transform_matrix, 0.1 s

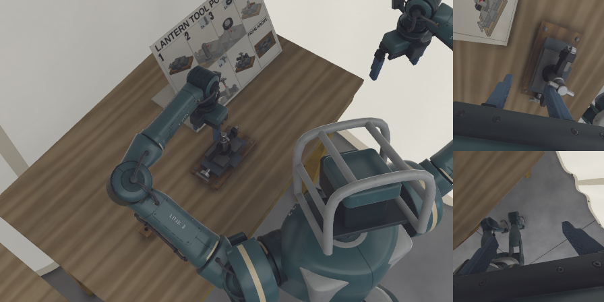R 333 -332 1143, 0 0 -100, 0 -100 0, 110. L 458 131 975, -1 -1 -100, -85 -52 1, 54. Base. Camera -229 393 2096, 46 -22 -86, -42 -91 0
right matrix: 1.000 -0.002 0.002 0.333 -0.002 -1.000 0.002 -0.332 0.002 -0.002 -1.000 1.143; gripper: 0.110
left matrix: 0.525 -0.851 -0.008 0.458 -0.851 -0.525 -0.006 0.131 0.001 0.010 -1.000 0.975; gripper: 0.054
base: 0.000 0.000 0.000

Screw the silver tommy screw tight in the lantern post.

right matrix: 1.000 -0.001 0.001 0.333 -0.001 -1.000 0.002 -0.333 0.001 -0.002 -1.000 1.143
left matrix: 0.554 -0.832 -0.002 0.467 -0.832 -0.554 0.000 0.110 -0.001 0.002 -1.000 0.975
